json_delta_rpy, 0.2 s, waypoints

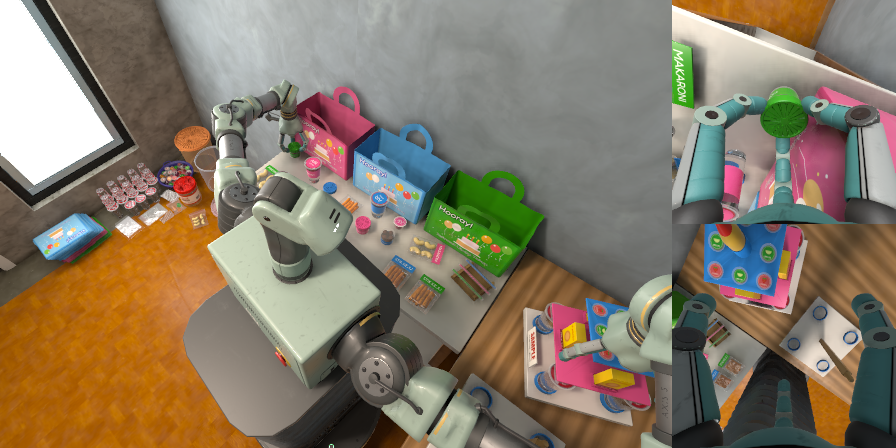R 367 -473 376, 25 -18 -95, -95 -26 -19, 142, tips 0 -82 147, 71 41 147, -71 41 147. L 458 627 49, 1 1 -100, 54 84 1, 44, tips 0 29 145, 24 -14 145, -28 -18 145. Base. Camera -115 -270 1033, 38 43 -82, 75 -67 0

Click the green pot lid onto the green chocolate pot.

{"right": {"position": {"x": 1.3, "y": 1.4, "z": 0.3}, "rotation": {"roll": -0.2, "pitch": 0.0, "yaw": 0.0}}, "left": {"position": {"x": -1.5, "y": -1.1, "z": -11.3}, "rotation": {"roll": 0.0, "pitch": 0.6, "yaw": -0.1}, "grip": 0.21, "thumb": {"thumb_x": 0.0, "thumb_y": -25.3, "thumb_z": -12.0}, "index": {"index_x": -30.1, "index_y": 18.1, "index_z": -17.7}, "middle": {"middle_x": 31.4, "middle_y": 19.8, "middle_z": -16.7}}, "base": {"forward": 0.1, "left": -0.1, "turn_left": 0.0}}
